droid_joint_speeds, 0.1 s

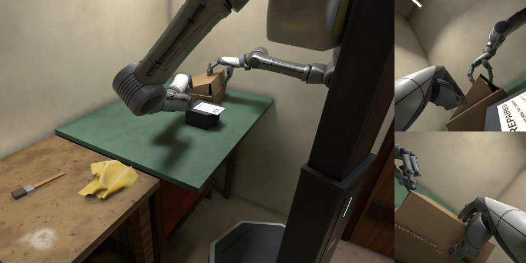R joints -1 21 -23 107 17 -32 3, 588 -188 925, 43 20 -88, 80 38 47, 67, tips 12 9 134, 25 91 135, 6 92 135, -11 92 131. L joints 25 36 -71 89 43 26 -5, 558 3 923, 41 -71 -57, -29 49 -82, 0, tips 18 -45 135, 18 -55 136, 7 -48 71, -11 -45 63. Torso joints 916. Base. Camera -305 725 1350, 65 -58 -50, -65 -76 3

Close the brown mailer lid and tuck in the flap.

[0.09, 0.04, -0.01, 0.14, -0.03, -0.49, 0.13, 0.37, 0.000, 0.000, 0.000, 0.000, 0.000, 0.000, 0.000, 0.000, 0.000, 0.000, 0.000, 0.000, 0.00, 0.00, 0.00, 0.00, 0.00, 0.00, 0.00, 1.00, 0.000, 0.000, 0.000, 0.000, 0.000, 0.000, 0.000, 0.000, 0.000, 0.000, 0.000, 0.000, 0.000, 0.000, 0.000, 0.00]
